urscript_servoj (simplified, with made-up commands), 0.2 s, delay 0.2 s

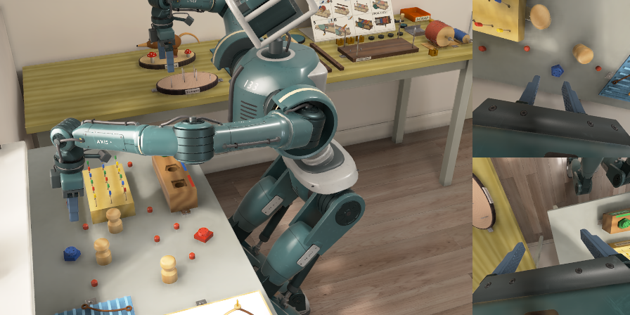R joints 55 110 -28 127 -63 105 -153, 243 -409 239, 0 0 -100, 0 100 0, 110. L joints 103 19 -108 60 104 -79 39, 614 138 124, 12 -1 -99, -1 100 -1, 44. Torso joints 254. Base. Camera 588 1346 970, -26 -81 -53, -95 33 -2
right: servoj([0.9676, 1.9204, -0.4868, 2.2165, -1.0932, 1.8395, -2.6706])
right: rq_move(0)
left: servoj([1.8035, 0.3242, -1.8898, 1.0414, 1.8154, -1.3822, 0.6881])
left: rq_move(152)
set_torso([0.254])
set_base([0.000, 0.000, 0.0000])

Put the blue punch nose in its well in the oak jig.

left: servoj([1.6946, 0.3136, -1.8888, 0.9247, 1.7623, -1.3050, 0.5985])
